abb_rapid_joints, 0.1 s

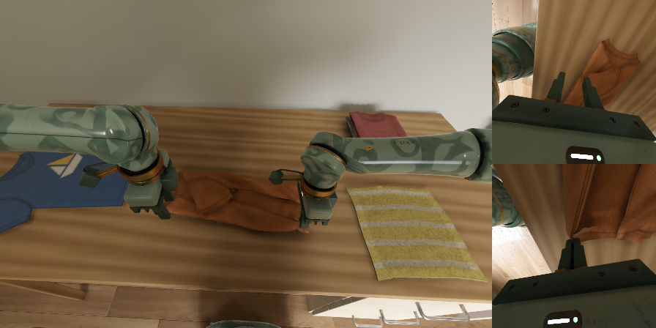R joints 89 35 -104 114 -122 92 -38, 373 -127 876, -15 0 -99, 99 1 -15, 3. L joints 101 51 -104 131 114 -96 25, 359 191 952, -1 0 -100, 100 10 -1, 34. Torso joints 326. Base. Head 3 50. Camera 148 4 1358, 64 3 -77, 5 -100 0
T_ROB_R: MoveAbsJ [89.4,35.1,-104.3,113.8,-122.4,91.6,-38.5], vmax, fine, tool0;
T_ROB_R: g_MoveTo 2.8;
T_ROB_L: MoveAbsJ [100.9,50.9,-103.7,131.1,114.1,-96.1,24.9], vmax, fine, tool0;
T_ROB_L: g_MoveTo 33.9;
Set_torso [326.2];
Set_base [0.0,0.0,0.0];
Set_head [3.1,49.9];

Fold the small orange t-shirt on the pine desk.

T_ROB_R: MoveAbsJ [89.8,33.4,-103.9,106.1,-116.8,93.3,-45.8], vmax, fine, tool0;
T_ROB_R: g_MoveTo 3.3;
T_ROB_L: MoveAbsJ [100.9,51.0,-103.7,131.1,114.1,-96.1,24.9], vmax, fine, tool0;
Set_base [-0.1,0.0,0.0];
Set_head [3.1,50.0];
